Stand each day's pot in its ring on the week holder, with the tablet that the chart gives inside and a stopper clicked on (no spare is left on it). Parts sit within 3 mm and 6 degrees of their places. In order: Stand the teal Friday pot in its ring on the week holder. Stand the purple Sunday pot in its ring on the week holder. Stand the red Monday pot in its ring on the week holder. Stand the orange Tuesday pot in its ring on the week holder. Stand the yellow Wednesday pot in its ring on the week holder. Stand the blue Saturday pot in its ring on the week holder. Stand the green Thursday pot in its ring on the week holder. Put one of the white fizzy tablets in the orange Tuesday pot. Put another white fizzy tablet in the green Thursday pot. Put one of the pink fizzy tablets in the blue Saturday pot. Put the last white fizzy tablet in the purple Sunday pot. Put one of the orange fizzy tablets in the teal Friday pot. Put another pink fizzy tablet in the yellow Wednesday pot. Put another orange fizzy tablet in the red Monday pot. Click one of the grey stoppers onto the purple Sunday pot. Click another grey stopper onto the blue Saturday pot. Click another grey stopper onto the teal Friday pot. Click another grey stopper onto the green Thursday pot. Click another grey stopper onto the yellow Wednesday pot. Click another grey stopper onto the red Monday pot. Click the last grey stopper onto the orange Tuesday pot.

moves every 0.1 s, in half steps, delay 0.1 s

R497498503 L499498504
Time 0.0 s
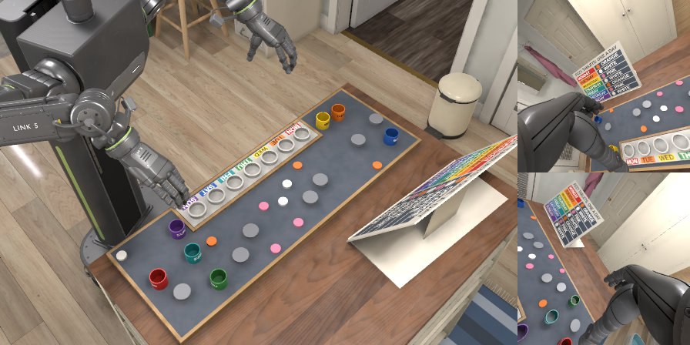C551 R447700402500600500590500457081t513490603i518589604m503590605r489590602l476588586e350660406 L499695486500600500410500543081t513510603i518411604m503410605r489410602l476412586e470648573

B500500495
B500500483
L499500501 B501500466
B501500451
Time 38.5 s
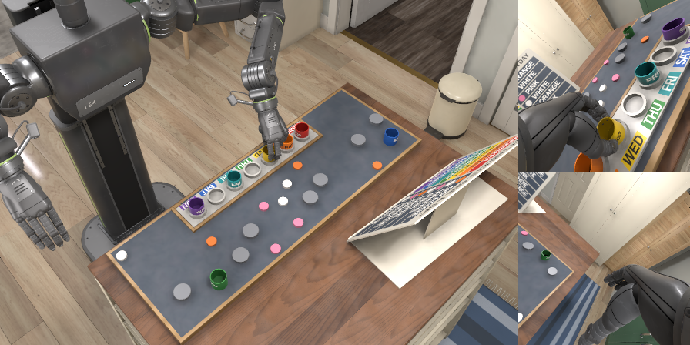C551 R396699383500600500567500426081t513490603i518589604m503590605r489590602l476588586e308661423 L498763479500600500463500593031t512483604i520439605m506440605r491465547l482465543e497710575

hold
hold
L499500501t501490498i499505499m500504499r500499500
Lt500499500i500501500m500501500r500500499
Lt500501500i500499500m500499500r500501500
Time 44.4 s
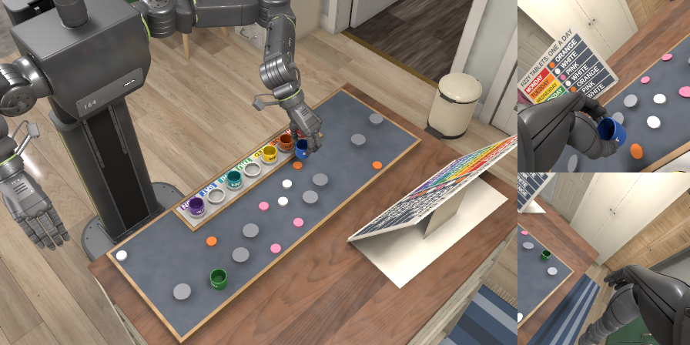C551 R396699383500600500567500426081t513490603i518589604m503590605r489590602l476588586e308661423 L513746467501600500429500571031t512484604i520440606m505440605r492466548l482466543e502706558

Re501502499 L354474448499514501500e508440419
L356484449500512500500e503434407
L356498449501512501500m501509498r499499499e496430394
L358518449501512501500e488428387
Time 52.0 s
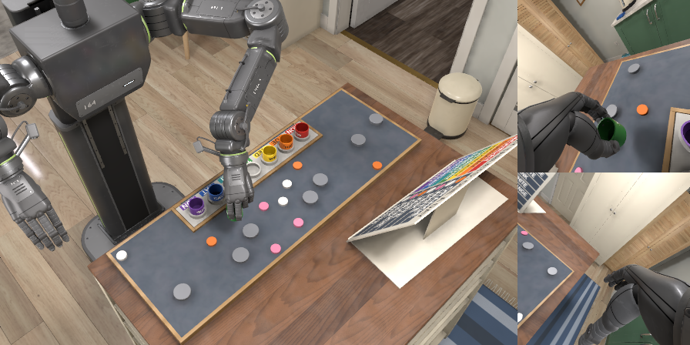C551 R396700383500600500567500426081t513490603i518589604m503590605r489590602l476588586e308661423 L478750430500600499486501599031t513485605i521441605m506441606r492466548l482466544e500688526

L529480641r500499499l500499499
L531498639e512506638
L529518635
L526540618
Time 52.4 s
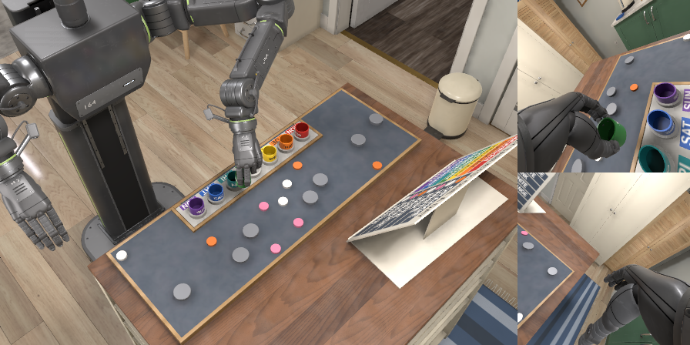C551 R396699383500600500567500426081t513490603i518589604m503590605r489590602l476588586e308661423 L483748452500600499486501599031t513485605i521441605m506441606r492465548l482465543e503688549

L521554600r499499499
L515558569
L508552544
L503536523
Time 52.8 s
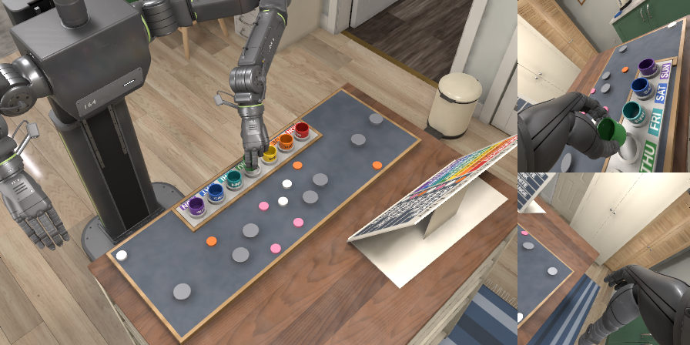C551 R396699383500600500567500426081t513490603i518589604m503590605r489590602l476588586e308661423 L486756467500600499487501599031t513485605i521441605m506441606r491464547l482465542e502694561

hold
L499508504
hold
hold
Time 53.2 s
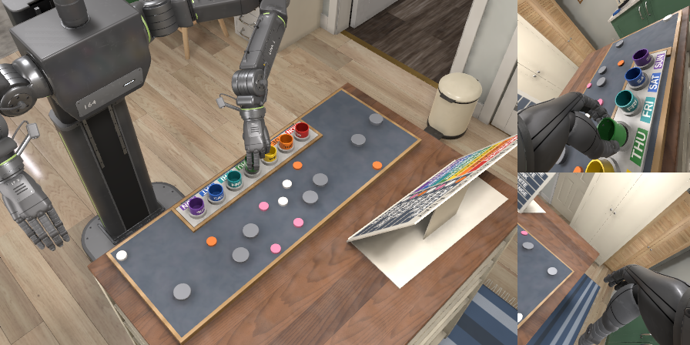C551 R396699383500600500567500426081t513490603i518589604m503590605r489590602l476588586e308661423 L486759468500600500487500599031t513485605i521441605m506441606r491464547l482465542e502695562

hold
L497500500
L499502499
L499506499
L497512500
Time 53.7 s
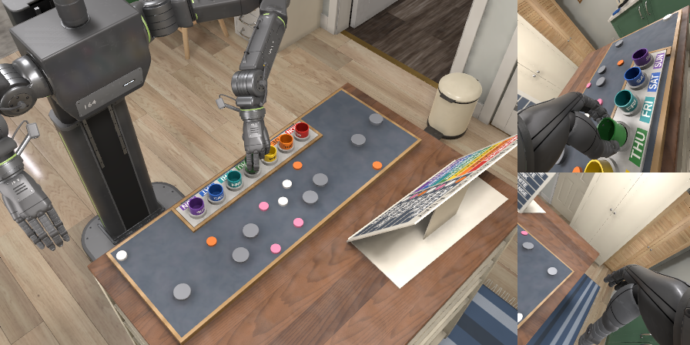C551 R396699383500600500567500426081t513490603i518589604m503590605r489590602l476588586e308661423 L486760468500600500487500599031t513485605i521441605m506441606r491464547l482465542e502695561

L499516501
L499518501t502481496i498509498
L499516501
hold
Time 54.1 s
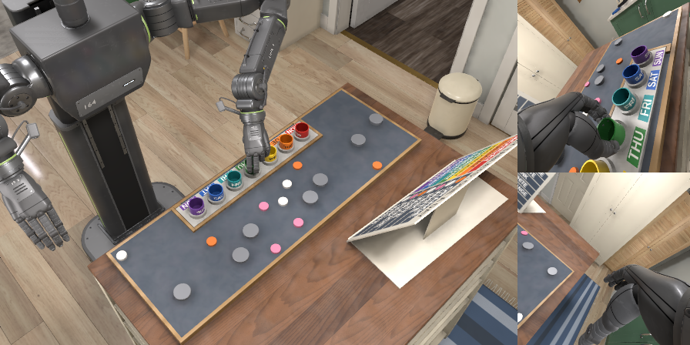C551 R396699383500600500567500426081t513490603i518589604m503590605r489590602l476588586e308661423 L486762468500600500487500599031t513485605i520441605m506441606r491464547l482465542e502696561

hold
hold
hold
Lt501490498i499505499m500505498
L500500503t499500500i500501500m500501500
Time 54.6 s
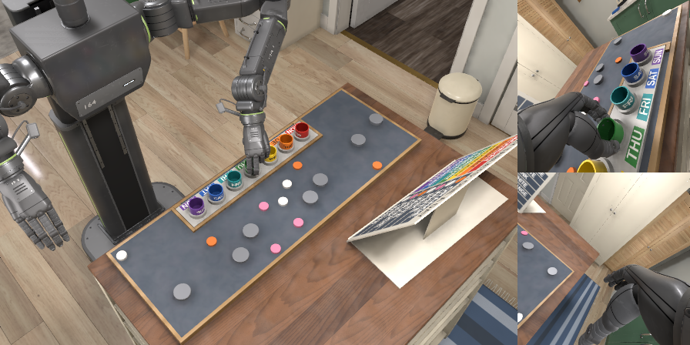C551 R396699383500600500567500426081t513490603i518589604m503590605r489590602l476588586e308661423 L486763468500600500487500599032t514485605i520441606m506441606r491464547l482465542e502697561

Lt500501500i500499500m500499500
L500498503t500501500i500498500m500498500
L499496501t500501500i500498500m500498500
L499492501t500502500i500497500m500497500
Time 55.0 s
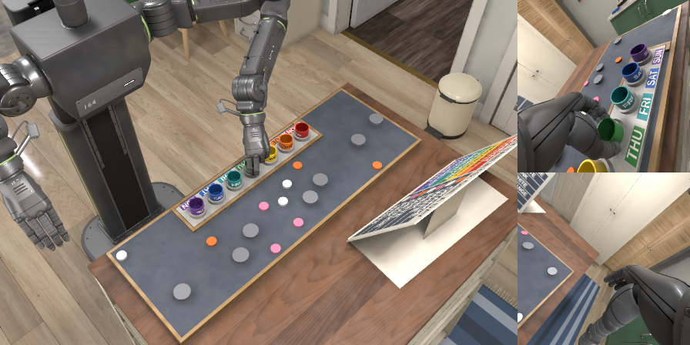C551 R396699383500600500567500426081t513490603i518589604m503590605r489590602l476588586e308661423 L486763468500600500487500599036t514487605i520439606m506439606r491464547l482465542e502697561

L499484501t500507500i500491500m500490500r500501503l500500501
L499474501t499506500i500491500l500501504
L499458501t499503500r500501506l500501503
L499448501t499500500l501501505e497474509
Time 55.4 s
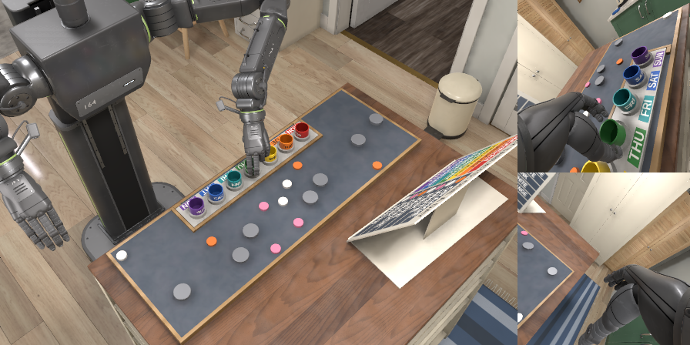C551 R396699383500600500567500426081t513490603i518589604m503590605r489590602l476588586e308661423 L486760468500600500487500599051t513493605i520430606m506430606r491465551l481466545e502695561

L499448501
L497458503r500500502l501501503
L497474503l500500501
Lr500500501l500500501
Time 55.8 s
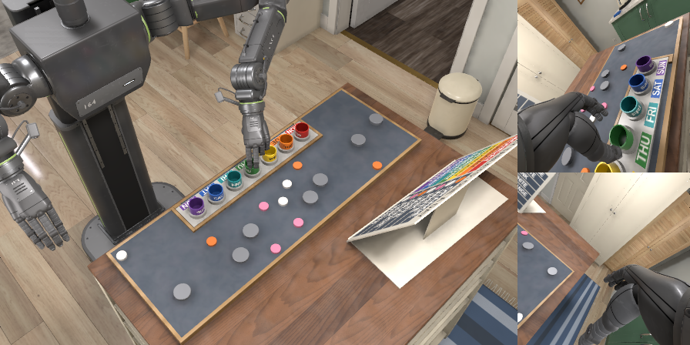C551 R396699383500600500567500426081t513490603i518589604m503590605r489590602l476588586e308661423 L486753468500600500487500599051t513493605i520429606m506429606r491466554l482467549e501692563

hold
Lr500501501
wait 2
Li500499500m500501499
Lt500504500i498495500m499511495
Lt500511500i496488500m498526483
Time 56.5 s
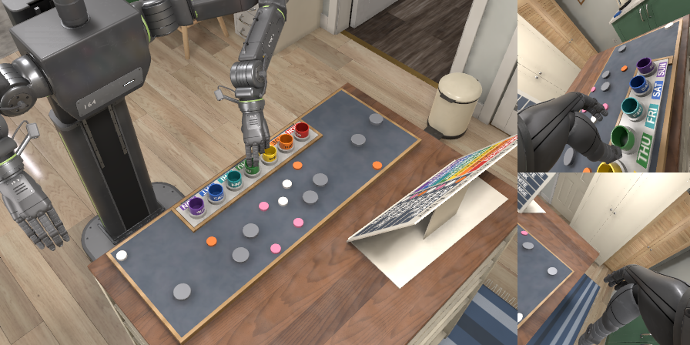C551 R396699383500600500567500426081t513490603i518589604m503590605r489590602l476588586e308661423 L486752468500600500487500599051t513492605i520429606m506429606r491467555l482467550e501692563

Lt500515499i494485499m499530469
Lt500514498i494488498m501521467
hold
Li499498499
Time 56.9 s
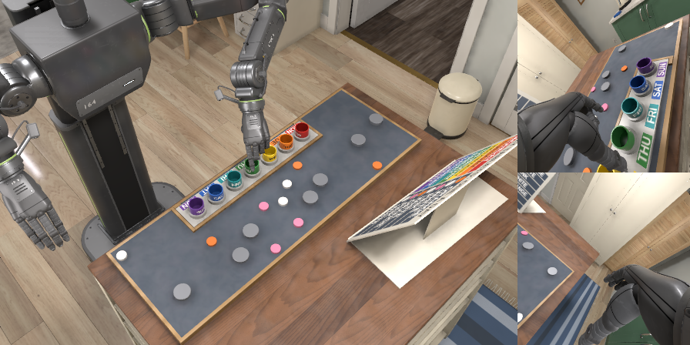C551 R396699383500600500567500426081t513490603i518589604m503590605r489590602l476588586e308661423 L486752468500600500487500599059t512509604i513412604m505463570r491467555l482467550e501692563

Lm500500495
hold
hold
Lm500500499
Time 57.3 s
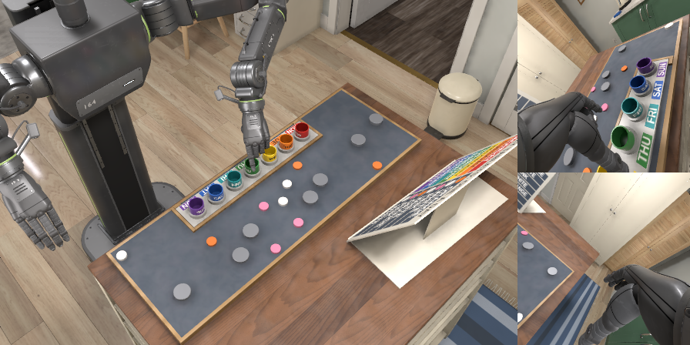C551 R396699383500600500567500426081t513490603i518589604m503590605r489590602l476588586e308661423 L486752468500600500487500599060t512511603i513413605m505464563r491467555l482467550e501692563

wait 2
L507496498t500496501i499502500
L515494495t500490500i499507499
L524494489500498500500t500487495i500512491
L528500488500496500500t500486488i500510489
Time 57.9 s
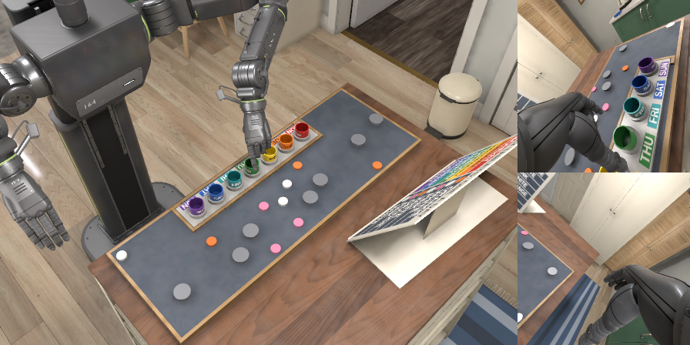C551 R396699383500600500567500426081t513490603i518589604m503590605r489590602l476588586e308661423 L488752467500600500486500599045t513501603i512424604m505464563r491467555l482467550e501692562

L532508486t500489488i501509488
L535518486500494500500t501489492i501509494
L538526483501494499500t500499500i500501500m500500499
L541530483500494497500t500496500i500505498m500500498r500499498l500500499
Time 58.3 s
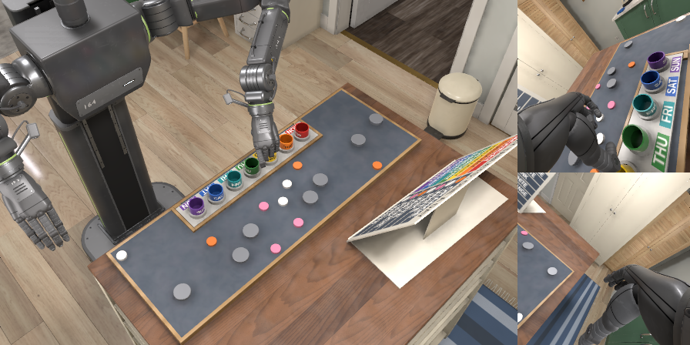C551 R396699383500600500567500426081t513490603i518589604m503590605r489590602l476588586e308661423 L493754465499600500484500599027t513488592i513434593m505464562r491467555l482467550e502692560

L542534482499494499500t500498498i500502498m501500500r501500500l501500500
L543536483499494499500t500494497i501506497m500500499r500500499
L542536482499492499500t500499499i500501500m500500501r500500501l500500501
L541536483t500499500i500502500
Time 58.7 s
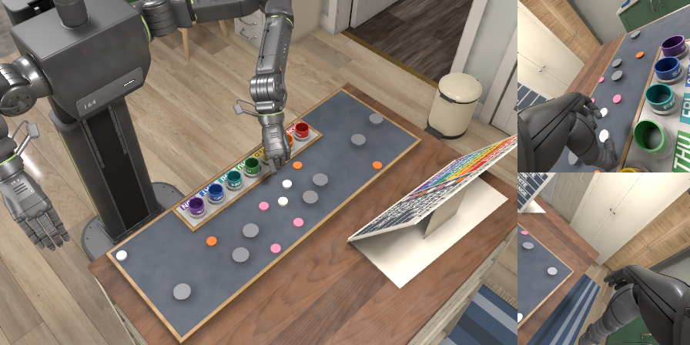C551 R396699383500600500567500426081t513490603i518589604m503590605r489590602l476588586e308661423 L500760462500600500480500598021t513484590i514438591m505464562r492466555l482467550e503694556

L541532483500492500500t501496499i501505499m500500499r500500499l500500498e503508470
L539528485500494500500t500501500i500501500m500500501r500500501l501500500e502502472
L535526486500494500500t500501500i499497501m500500501r500500501e502504474
L528526488499494499500i499496501m500500501r500500501l500500501
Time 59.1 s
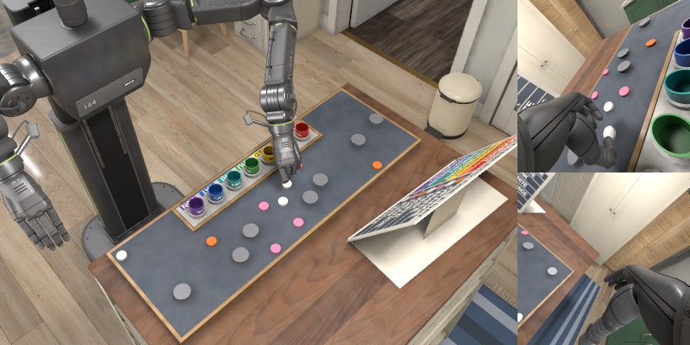C551 R396700383500600500567500426081t513490603i518589604m503590605r489590602l476588586e308661423 L507765459500600500477500597021t513484590i514439591m505464563r492466556l482467550e503695552

L518526492
L511526497
L504520498
hold
